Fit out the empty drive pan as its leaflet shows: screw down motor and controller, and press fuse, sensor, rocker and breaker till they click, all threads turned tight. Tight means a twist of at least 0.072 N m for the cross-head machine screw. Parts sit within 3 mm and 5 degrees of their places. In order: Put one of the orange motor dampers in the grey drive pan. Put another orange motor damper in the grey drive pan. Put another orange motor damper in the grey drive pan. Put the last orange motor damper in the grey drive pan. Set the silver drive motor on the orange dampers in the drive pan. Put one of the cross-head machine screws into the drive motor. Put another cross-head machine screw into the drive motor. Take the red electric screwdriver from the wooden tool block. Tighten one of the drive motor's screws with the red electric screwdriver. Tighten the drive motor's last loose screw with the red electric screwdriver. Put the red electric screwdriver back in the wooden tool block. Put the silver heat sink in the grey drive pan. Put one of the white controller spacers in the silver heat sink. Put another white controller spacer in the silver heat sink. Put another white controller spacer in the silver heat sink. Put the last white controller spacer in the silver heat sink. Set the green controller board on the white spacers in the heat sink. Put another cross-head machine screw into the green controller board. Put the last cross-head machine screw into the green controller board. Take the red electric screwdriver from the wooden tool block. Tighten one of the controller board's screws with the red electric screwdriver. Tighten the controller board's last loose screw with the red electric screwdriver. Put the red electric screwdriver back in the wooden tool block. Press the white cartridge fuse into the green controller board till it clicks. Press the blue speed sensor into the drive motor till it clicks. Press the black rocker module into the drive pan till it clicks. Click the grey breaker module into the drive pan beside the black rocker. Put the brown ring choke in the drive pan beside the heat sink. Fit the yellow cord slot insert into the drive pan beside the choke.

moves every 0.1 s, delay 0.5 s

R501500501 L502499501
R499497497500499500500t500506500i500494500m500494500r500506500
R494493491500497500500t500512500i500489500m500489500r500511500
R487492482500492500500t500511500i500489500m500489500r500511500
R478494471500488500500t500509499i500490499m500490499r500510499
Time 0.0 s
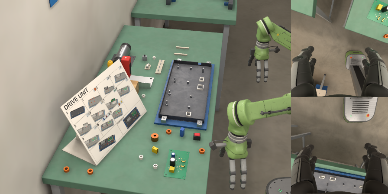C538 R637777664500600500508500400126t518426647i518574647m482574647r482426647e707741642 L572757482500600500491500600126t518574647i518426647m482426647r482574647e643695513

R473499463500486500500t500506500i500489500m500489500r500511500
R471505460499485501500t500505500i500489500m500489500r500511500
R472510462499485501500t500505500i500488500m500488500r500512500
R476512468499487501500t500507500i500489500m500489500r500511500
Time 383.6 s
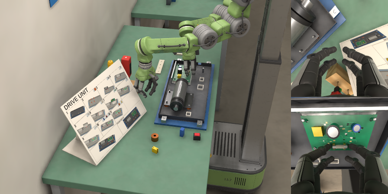C538 R558798697513599497519501598044t519471647i518531647m482525646r482475646e605741753 L496782627500600500419500442014t519515647i518485647m482485646r482515647e567724659

R501493500 L506494496500498500500t500506500i500494500m500494500r500506500
R501487501 L511490490501495500500
R502479501 L519487480501490501500
R502471501 L527487471501487501500
R501466500 L532491465501484501500
R501466500 L534496462501483501500
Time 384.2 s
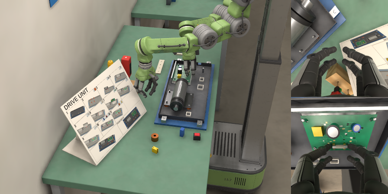C538 R558797697514599497519501598041t519472647i518529647m482528646r482471646e605741753 L497781627500600500419500442017t519517647i518484647m482484646r482516647e568724659

R501474500 L535501461501482501500
R501484500 L535504461501482501500
R501493501 L535507462501483501500
L533508463500483501500
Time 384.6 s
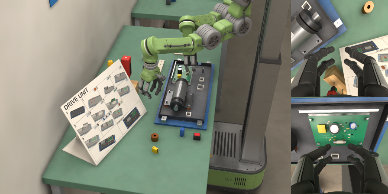C538 R558787697513599496519501598041t519472647i518529647m482529646r482471646e604737752 L506776617498600501429500429026t519521647i518479647m482479646r482521647e573723655

L530511467500485501500
L525512473500488501500
L518511482499491501500
L511508490499495500500
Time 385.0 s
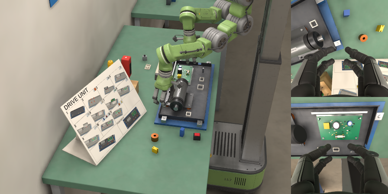C538 R558777697513599496519501598041t519472647i518529647m482529646r482471646e604732752 L521777599495600503451500413026t519521647i518479647m482479646r482521647e580725650

L505504496
hold
hold
hold
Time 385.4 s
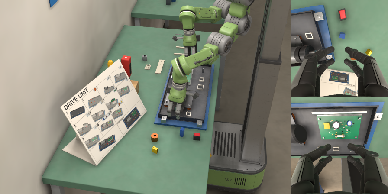C538 R558777697513599497519501598041t519472647i518529647m482529646r482471646e604732752 L532782586493600502470500405026t519521647i518479647m482479646r482521647e583728646

hold
R501504501e500503499 L502504501e500503500
R501513501e500510499 L501512501e500510500
R501519501e500516499 L501519501e500516499
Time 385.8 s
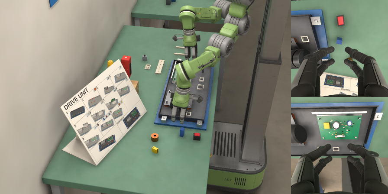C538 R558777697514599497519501598041t519472647i518529647m482529646r482471646e604732752 L534784584493600502473500404026t519521647i518479647m482479646r482521647e583728645

R501520501e500519499 L501519501e500518499
R501517501e500518499 L501516501e500517499
R501509501e499513498 L501508501e499513499
Re499505499
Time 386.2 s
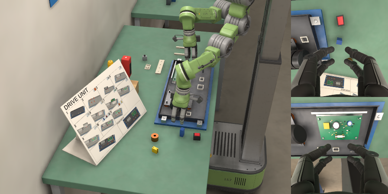C538 R558781697514599497519501598041t519472647i518529647m482529646r482471646e604734752 L534788584493600502472500404026t519521647i518479647m482479646r482521647e584730645

Re499500498 Le499501498
R502499501
hold
hold
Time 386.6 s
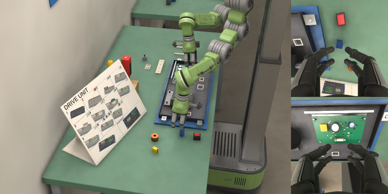C538 R557787697514599497519501598041t519472647i518529647m482529646r482471646e604742752 L534794584494600502473500404026t519521647i518479647m482479646r482521647e584737645

L501500500500499500500
L500500500
hold
L501499501501500501500
